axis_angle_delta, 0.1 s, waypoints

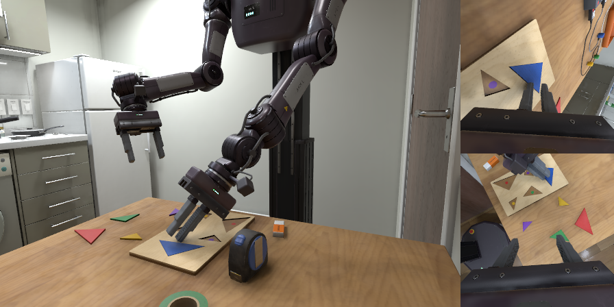R 535 -120 152, 11 44 -89, 97 -26 -1, 70. L 630 90 29, 63 -32 -71, 64 -31 71, 13. Camera 962 473 258, -79 -59 -15, -59 80 -3

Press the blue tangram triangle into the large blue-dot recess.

right position: 0.1 -0.1 -0.1
left position: 0.8 0.0 3.3; rotation: -0.96 0.28 0.09 0.9; gripper: 1.4
